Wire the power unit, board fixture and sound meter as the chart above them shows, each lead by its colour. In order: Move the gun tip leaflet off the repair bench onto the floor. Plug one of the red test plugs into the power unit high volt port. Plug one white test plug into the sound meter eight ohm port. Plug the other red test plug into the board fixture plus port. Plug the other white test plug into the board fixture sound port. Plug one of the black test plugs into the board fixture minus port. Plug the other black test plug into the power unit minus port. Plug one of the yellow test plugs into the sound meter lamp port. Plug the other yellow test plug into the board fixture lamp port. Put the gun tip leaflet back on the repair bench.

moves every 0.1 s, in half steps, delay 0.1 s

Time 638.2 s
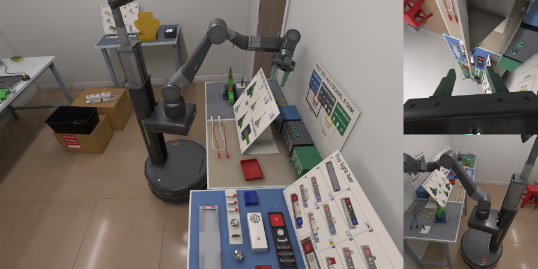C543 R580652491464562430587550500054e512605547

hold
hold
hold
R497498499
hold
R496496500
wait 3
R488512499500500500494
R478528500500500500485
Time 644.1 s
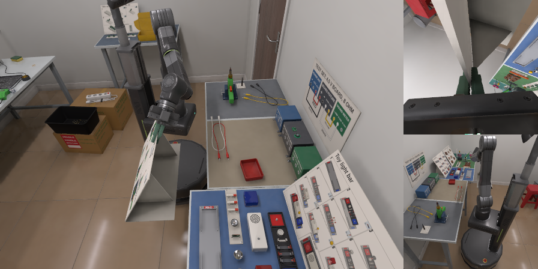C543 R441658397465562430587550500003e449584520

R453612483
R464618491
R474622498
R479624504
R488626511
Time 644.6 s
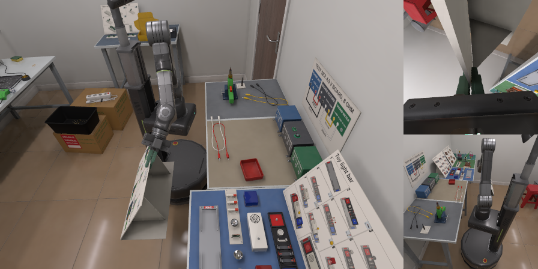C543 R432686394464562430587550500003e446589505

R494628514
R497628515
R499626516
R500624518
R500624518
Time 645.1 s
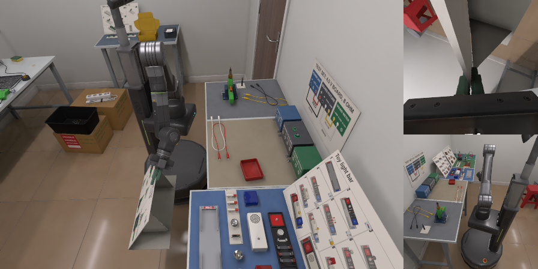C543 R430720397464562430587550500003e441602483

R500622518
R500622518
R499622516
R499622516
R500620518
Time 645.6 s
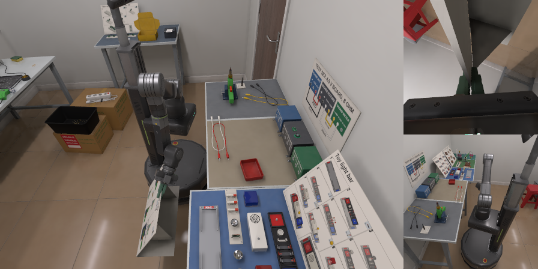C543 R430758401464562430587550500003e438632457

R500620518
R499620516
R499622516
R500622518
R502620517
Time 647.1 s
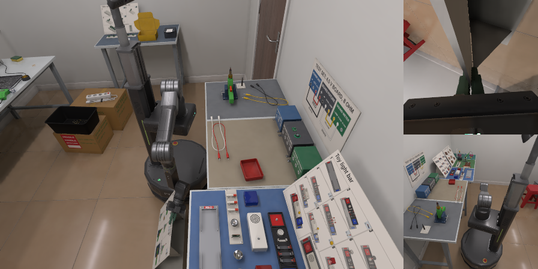C543 R430843410464563431587550500003e436716446

R501510502
R501502502
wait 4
R501498502
hold
hold
hold
R501502502
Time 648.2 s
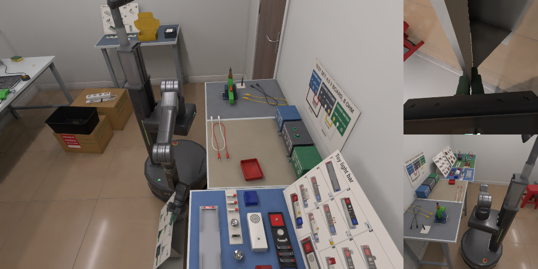C543 R430845410464563431587550500003e436718446

R501514502e498518501
R501530502e498534501
R500544500e498546501
R500548500e499550503
R500542500e498546501
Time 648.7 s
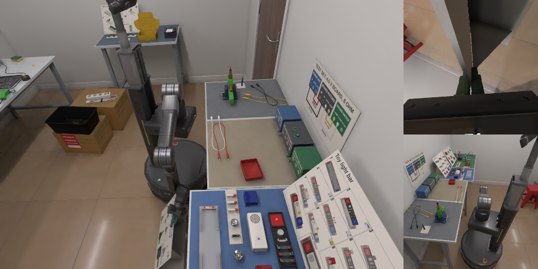C543 R430853410464563431587550500003e436724446

R500536500e500540500
R501534502e499538498
R501524502e498528496
hold
hold
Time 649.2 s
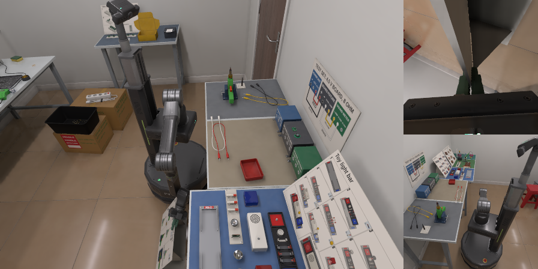C543 R430862410464563431587550500003e436735446

hold
hold
hold
R500500500
R500502500
R501504502
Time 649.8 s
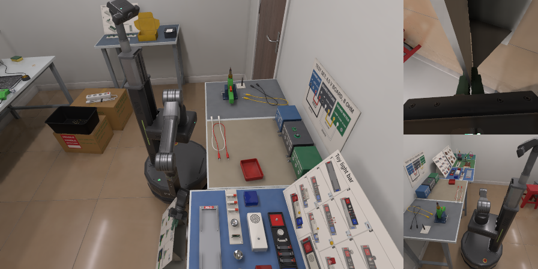C543 R430862410464563431587550500003e436735446

R501504502
R500504500
R500504500
R498504501
R498504501
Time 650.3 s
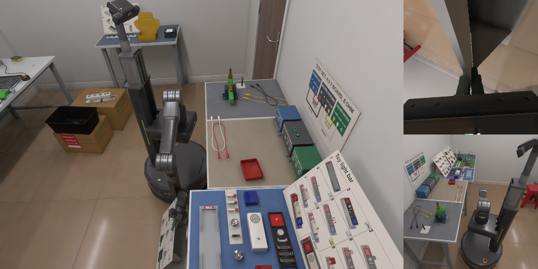C543 R430864410464563431587550500003e436737447

R501506502
R501506502
R501504502
R500502500
R500504500
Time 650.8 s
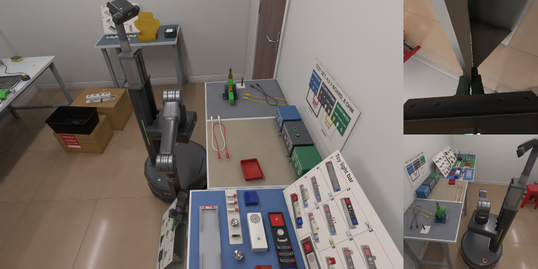C543 R430866410464563431587550500003e437739447

R500506500
R501498502
hold
hold
hold
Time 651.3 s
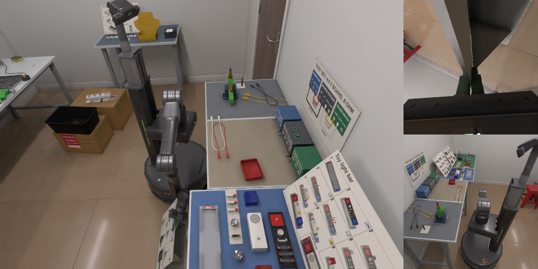C543 R430866410464562431587550500003e437739447

hold
hold
R498498501500500500530
hold
hold
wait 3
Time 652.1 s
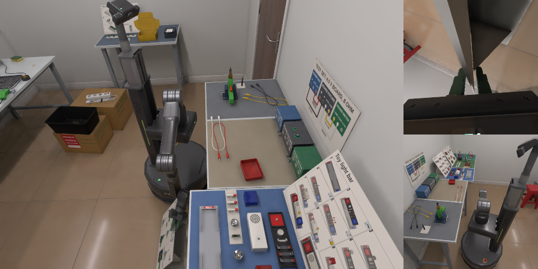C543 R430866410464562431587550500030e436739447

hold
hold
R511480499
R520458499
R519436497
R511420495500500500497
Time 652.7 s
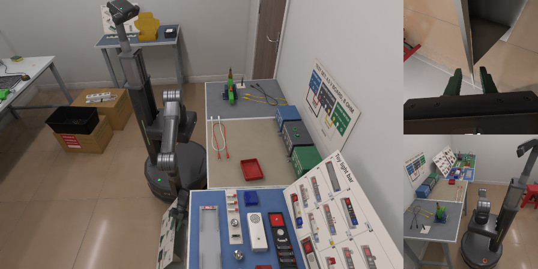C543 R433858410464562431587550500033e440731445

R494400488
R477388482500500504496
R468382476500502509500
R465382471499504512500
R464380469498506514500
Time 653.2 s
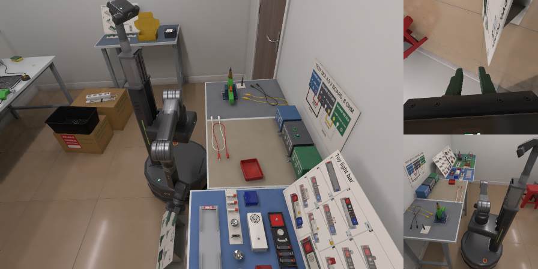C543 R429832405461561431585553500029e437709442

R465380471499508516500
R468380472500508518500
R468380473500508518497
R469378480500510518500
R472376485502510517500
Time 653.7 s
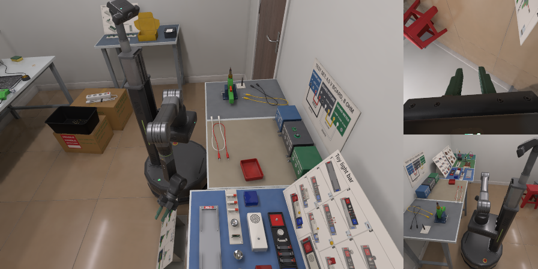C543 R419796397447554434574566494029e438675446

R476374492504512516500
R480374497506512515500
R486374503507512514500
R490374507508512512500
R502376513511512508500
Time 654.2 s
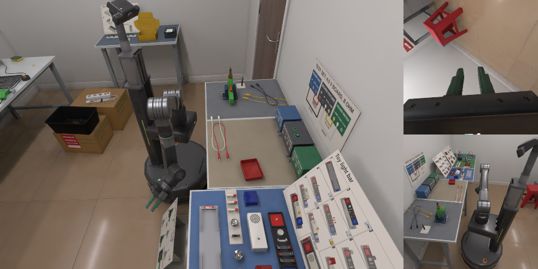C543 R414766396435550442565575491026e443653455

R514378518513510507500
R530384523515508503500
R544390529519506497500
R566402532520500490500
R584416533521496485500
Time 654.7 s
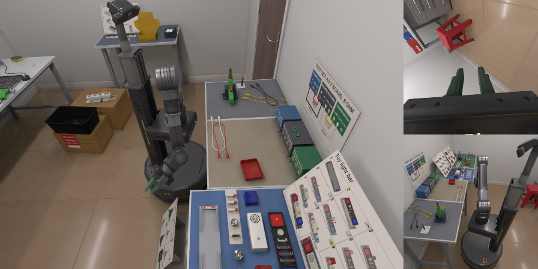C543 R423732403432558455565576500026e455623480

R600432532522490482500
R611444528520484478500
R618456529519478477500
R623464529519476475500
R627470529519474475500
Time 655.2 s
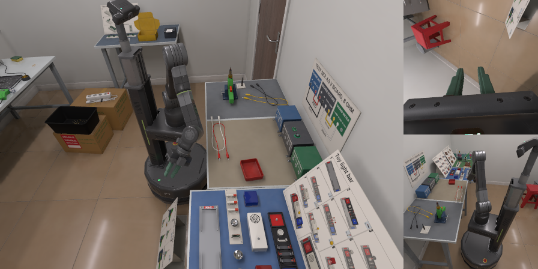C543 R453718412453578459576560524026e463611501

R627474529517472476500
R626474532514470475500
R627474534512470476500
R627476538511468477500
R627476541510468475500
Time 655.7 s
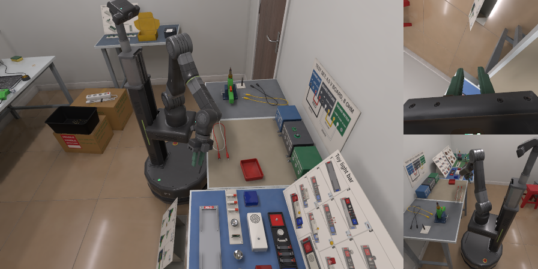C543 R487711421482590460576538553026e467606513

R624474544508468476500
R622470545508466476500
R622470550508466476500
R619468553506468477500
R617466557504468478500
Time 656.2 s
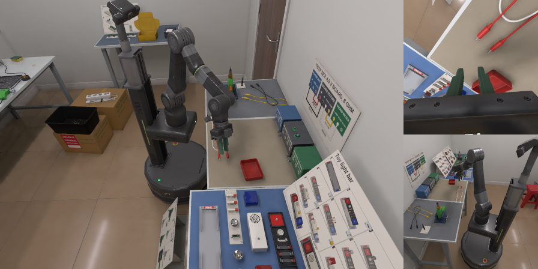C543 R519703434514593466562519576026e468604522

R612466562504468478500
R610464565504468478500
R609462568504468478500
R603460569502468479500
R593462567503470480500
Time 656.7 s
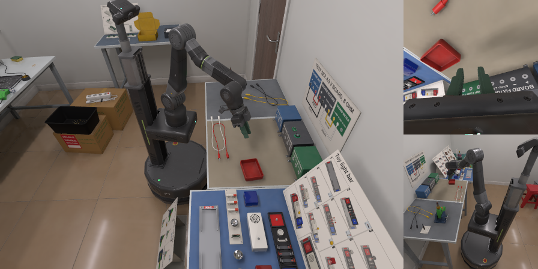C543 R546695450538589476542507590026e469603527

R576466560503476483500
R561472550502480486500
R539482532500488491500
R519490515500494496500
R510492511500496496500
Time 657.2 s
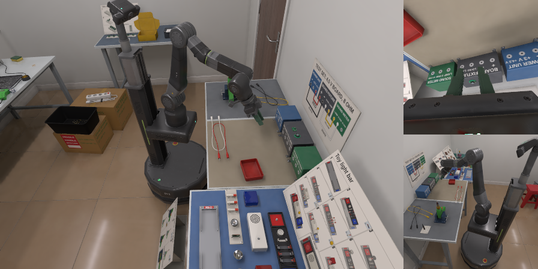C543 R562688463552584485525502597026e470602531

R508492512500496496500
R508494512501496497500
R509494509501496497500
R509494509
R507494510501498497500
